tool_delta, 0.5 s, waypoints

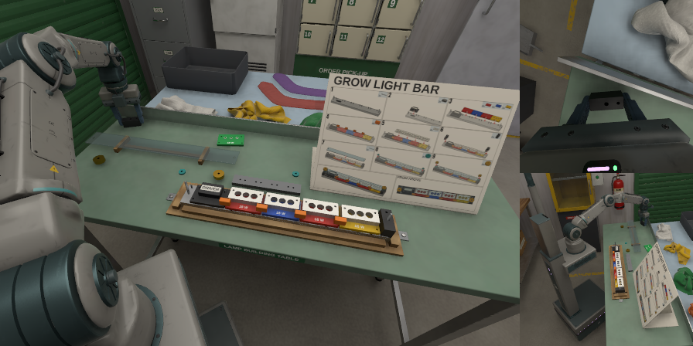R -453 489 753, 0 100 0, 97 0 24, 58. Base. Camera 509, 1 71 71, 100 -1 0

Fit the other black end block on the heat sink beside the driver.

R471514440500500491489 B500500500
